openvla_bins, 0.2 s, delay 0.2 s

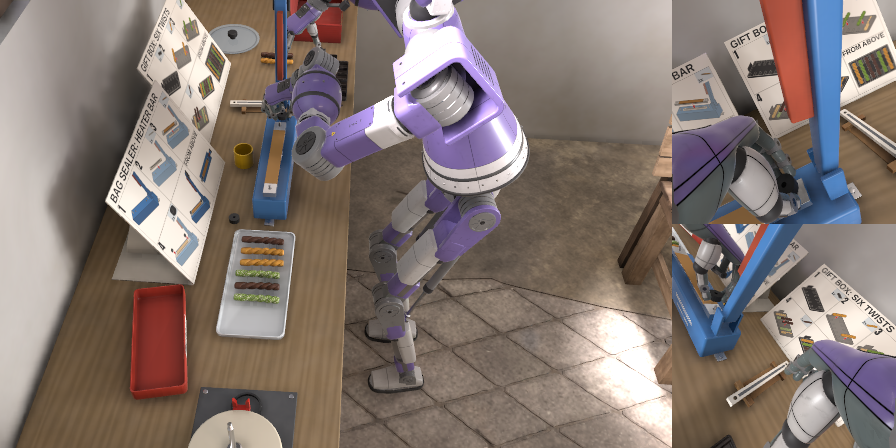R -102 -496 1967, -3 68 73, -89 31 -32, 96, tips 15 -12 123, 21 106 124, 4 106 125, -13 107 122. L -148 -295 1824, -3 54 84, 100 3 2, 19, tips 15 -26 124, 24 -58 125, 6 -61 125, -10 -43 56. Base. Camera 2032, 4 -68 -74

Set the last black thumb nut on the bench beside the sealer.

128 128 128 128 128 128 255 128 128 128 128 128 128 128 128 128 128 128 128 155 136 137 128 128 128 10 128 128 128 128 128 128 128 128 128 128 128 128 128 128 128
